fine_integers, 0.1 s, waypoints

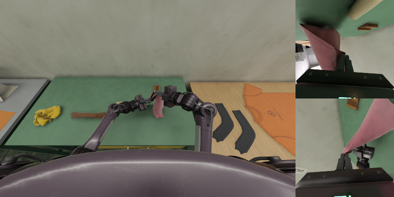R 491 -61 1161, 63 62 -47, -60 0 -80, 2. L 538 -31 1011, 46 -86 -24, 88 41 24, 3. Base. Head 0 56. Camera 126 0 1643, 56 0 -83, 0 -100 0
49148,-6111,116100,-16889,11876,-2153,175,53768,-3066,101121,11424,14616,-5851,271,0,0,0,-16,9785

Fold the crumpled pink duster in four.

49214,-6034,116077,-16877,11865,-2160,225,53773,-3068,101115,11422,14648,-5864,55,-22,-41,-3,-16,9732
